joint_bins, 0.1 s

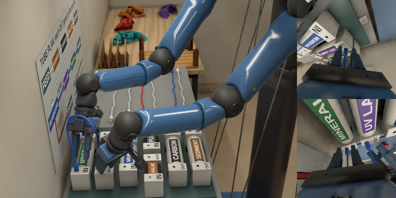R joints -10 40 60 17 -75 -37, 732 -39 109, 36 35 -87, -72 70 -1, 29. L joints -6 40 59 28 -87 -68, 688 50 105, 13 -49 -86, 97 26 0, 29. Torso joints 726. Base. Camera 1047 935 848, -44 -76 -48, -85 52 -3

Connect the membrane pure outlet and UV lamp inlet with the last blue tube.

128 120 149 120 111 128 79 129 125 137 124 122 129 78 128 128 128 128
